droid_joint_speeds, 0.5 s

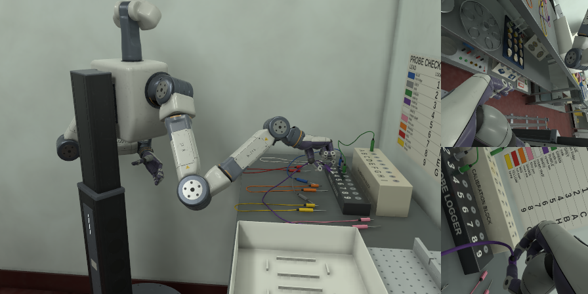R joints -19 34 50 123 23 -67 -13, 368 -644 148, 13 -57 -81, 92 -23 31, 2, tips 18 33 108, 18 55 110, 7 45 62, -10 43 55, -22 42 50. L joints -35 16 -11 125 79 -93 18, 98 27 15, -83 -56 -4, -51 73 46, 96, tips 15 12 123, 21 -106 124, 4 -106 125, -13 -107 122, -28 -104 102. Torso joints 769. Base. Camera -656 -1246 591, 64 70 -31, 74 -67 1

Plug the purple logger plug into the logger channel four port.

[0.75, -0.11, -0.35, -0.22, -0.49, -0.41, 0.88, 1.00, 0.000, 0.000, 0.000, 0.000, 0.000, 0.000, 0.000, 0.000, 0.000, 0.000, 0.000, 0.000, 0.000, 0.000, 0.000, 0.00, 0.00, 0.00, 0.00, 0.00, 0.00, 0.00, 0.00, 0.000, 0.000, 0.000, 0.000, 0.000, 0.000, 0.000, 0.000, 0.000, 0.000, 0.000, 0.000, 0.000, 0.000, 0.000, 0.000, 0.000, 0.000, 0.000]
